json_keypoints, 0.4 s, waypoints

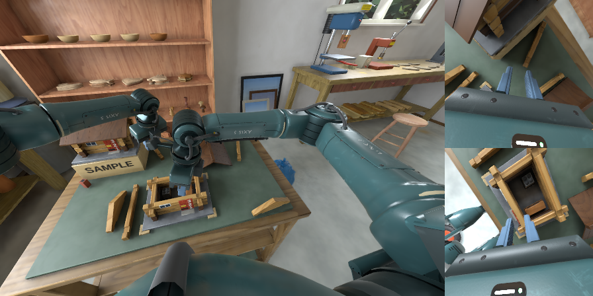R 390 25 132, 6 21 -98, 96 -28 0, 23. L 631 137 126, 27 20 -94, 59 -81 -1, 27. Base. Camera 112 -21 499, 74 -19 -64, -25 -97 0
{"right": {"points": [382.5, 0.5, 249.5, 369.2, 31.5, 132.4, 410.6, 19.3, 132.4]}, "left": {"points": [598.5, 112.2, 238.8, 644.7, 117.5, 125.6, 617.0, 155.7, 126.0]}, "base": [0.0, 0.0, 0.000]}

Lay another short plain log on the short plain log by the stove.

{"right": {"points": [374.4, -81.4, 241.7, 373.0, -42.0, 126.3, 409.4, -65.2, 126.0]}, "left": {"points": [634.2, 114.3, 159.4, 706.2, 122.5, 60.9, 686.1, 165.2, 61.1]}}
